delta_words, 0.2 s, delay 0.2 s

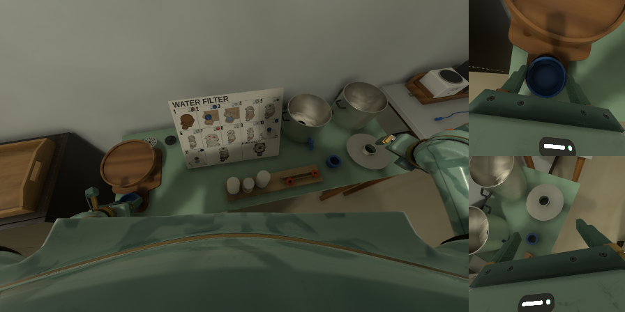R 505 458 241, 42 80 43, 72 -1 -69, 110. L -404 652 132, -8 85 52, 99 0 15, 75. Base. Head -1 63. Camera 706, 0 89 45, 100 0 0

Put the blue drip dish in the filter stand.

R right 0 L left 1 down 3 away 3 tipaway 0 close 10 B500500500
